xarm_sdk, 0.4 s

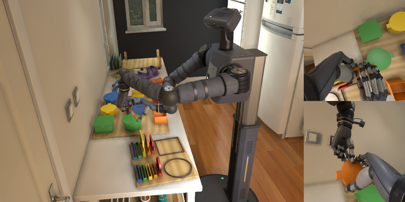R 567 -23 172, 87 17 -47, 49 -50 72, 88, tips 14 -4 125, 21 99 125, 4 99 126, -12 94 122, -28 95 107. L 585 -17 205, -51 -21 -83, -82 -17 55, 0, tips 15 -40 124, 23 -51 125, 6 -51 125, -10 -41 58, -21 -40 53. Base. Camera 563 1279 894, -7 -89 -45, -99 11 -5
right.set_servo_cartesian([566.6, -23.5, 172.2, 123.4, -30.7, 82.3])
right.set_gripper_position(780)
right.move_thumb(14.2, -4.0, 124.6)
right.move_index(20.7, 98.9, 125.4)
right.move_middle(4.0, 99.4, 125.7)
right.move_ring(-12.2, 94.0, 121.6)
right.move_little(-27.7, 95.4, 106.8)
left.set_servo_cartesian([585.2, -17.4, 204.6, 146.6, -4.6, -75.0])
left.set_gripper_position(0)
left.move_thumb(15.1, -39.6, 123.7)
left.move_index(23.4, -51.3, 125.3)
left.move_middle(6.3, -51.3, 124.8)
left.move_ring(-9.5, -40.9, 58.0)
left.move_little(-21.3, -40.4, 52.8)
base.move(0.0, 0.0, 0.0)

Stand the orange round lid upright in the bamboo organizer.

right.set_servo_cartesian([566.8, -23.6, 171.7, 123.2, -30.8, 82.4])
right.set_gripper_position(850)
right.move_thumb(14.2, -8.6, 124.1)
right.move_index(20.3, 102.6, 125.3)
right.move_middle(3.9, 104.5, 125.5)
right.move_ring(-12.5, 98.9, 122.1)
right.move_little(-27.7, 99.3, 104.8)
left.set_servo_cartesian([585.3, -17.2, 205.3, 146.5, -4.6, -74.9])
left.move_thumb(21.3, -79.8, 99.0)
left.move_index(17.7, -29.9, 113.7)
left.move_middle(3.9, -31.2, 111.9)
left.move_ring(-10.5, -42.1, 56.6)
left.move_little(-21.6, -42.4, 50.8)
